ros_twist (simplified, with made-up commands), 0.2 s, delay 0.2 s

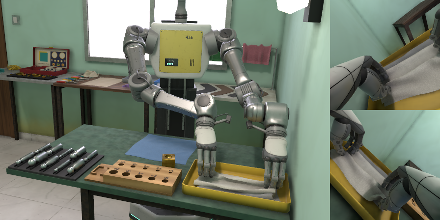R 802 62 811, 13 -1 -99, 98 -11 14, 35, tips 14 25 134, 25 77 136, 7 77 135, -11 77 131. L 880 240 811, 13 -3 -99, -96 23 -13, 21, tips 16 -35 132, 24 -71 134, 6 -73 135, -11 -70 131. Base. Camera 1780 -116 1303, -96 3 -28, 2 100 2

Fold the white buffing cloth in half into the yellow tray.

right_twist: {linear: {x: -0.007, y: 0.003, z: 0.024}, angular: {x: 0.00, y: 0.00, z: 0.00}}
right_gripper: {position: 0.035}
right_thumb: {thumb_x: 0.000, thumb_y: 0.000, thumb_z: 0.000}
right_index: {index_x: 0.000, index_y: 0.000, index_z: 0.000}
right_middle: {middle_x: 0.000, middle_y: 0.000, middle_z: 0.000}
right_ring: {ring_x: 0.000, ring_y: 0.000, ring_z: 0.000}
left_twist: {linear: {x: -0.006, y: 0.001, z: 0.023}, angular: {x: 0.00, y: 0.00, z: 0.00}}
left_gripper: {position: 0.027}
left_thumb: {thumb_x: -0.004, thumb_y: 0.024, thumb_z: 0.004}
left_index: {index_x: 0.003, index_y: -0.007, index_z: 0.004}
left_middle: {middle_x: 0.000, middle_y: -0.003, middle_z: 0.009}
left_ring: {ring_x: 0.000, ring_y: -0.027, ring_z: 0.000}
cmd_vel: {linear: {x: 0.000, y: 0.000}, angular: {z: 0.00}}
